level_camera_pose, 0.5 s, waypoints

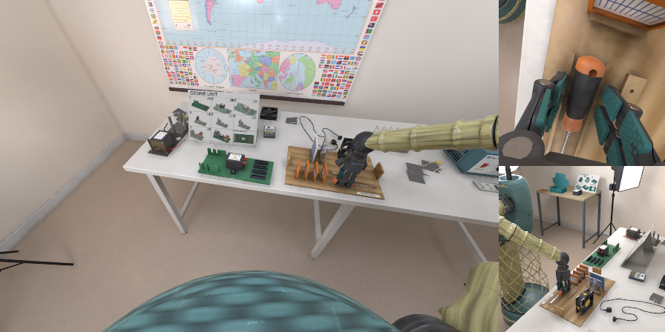R 460 695 582, 0 100 0, 21 0 98, 48. Camera 731, 0 72 70, 100 0 0
R615674396500600500521500598048

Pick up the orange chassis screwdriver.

R615675395500600500521500598029
